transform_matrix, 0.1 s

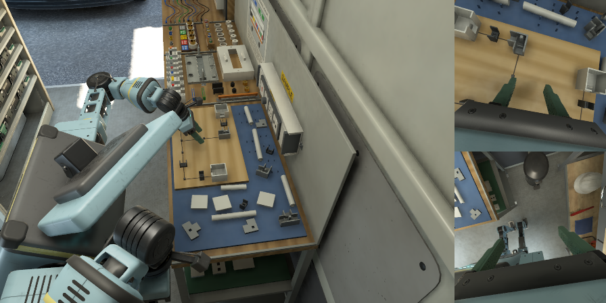R 330 -278 339, 0 0 -100, 0 -100 0, 110. L 445 425 88, 49 2 -87, 4 -100 0, 57. Base. Camera 417 -559 1009, 10 69 -72, 99 -13 1
right matrix: 1.000 0.000 0.000 0.330 0.000 -1.000 -0.001 -0.278 0.000 0.001 -1.000 0.339; gripper: 0.110
left matrix: 0.873 0.041 0.486 0.445 0.035 -0.999 0.021 0.425 0.486 -0.001 -0.874 0.088; gripper: 0.057
base: 0.000 0.000 0.000

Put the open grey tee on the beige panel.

right matrix: 1.000 0.000 0.000 0.331 0.000 -1.000 0.000 -0.278 0.000 0.000 -1.000 0.339
left matrix: 0.882 0.041 0.469 0.476 0.038 -0.999 0.015 0.381 0.470 0.005 -0.883 0.088
